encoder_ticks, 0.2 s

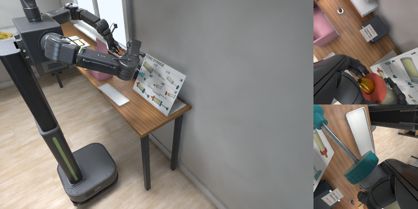R joints 64 34 -72 92 -88 66 30, 535 -25 1114, 54 64 -55, -78 12 -62, 0, tips 13 31 102, 17 48 103, 4 35 99, -11 41 101, -23 52 90. L joints 93 37 -100 117 -108 64 1, 492 19 1181, 28 -77 -57, -14 -62 77, 52, tips 11 -3 104, 20 -69 105, 5 -67 105, -9 -36 47, -18 -35 43. Torso joints 929. Base. Camera -60 -1092 1725, 47 60 -64, 79 -62 0
2773,2436,1225,3098,1050,2798,2387,0,13,31,102,17,48,103,4,35,99,-11,41,101,-23,52,90,3112,2467,905,3377,815,2781,2056,52,11,-3,104,20,-69,105,5,-67,105,-9,-36,47,-18,-35,43,929,0,0,2048

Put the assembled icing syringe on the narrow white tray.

2774,2436,1225,3098,1052,2801,2387,0,12,51,94,17,38,100,4,34,98,-11,41,100,-22,51,90,3109,2467,912,3370,839,2782,2064,66,12,1,104,20,-78,105,5,-77,105,-9,-34,52,-18,-33,47,929,0,0,2048
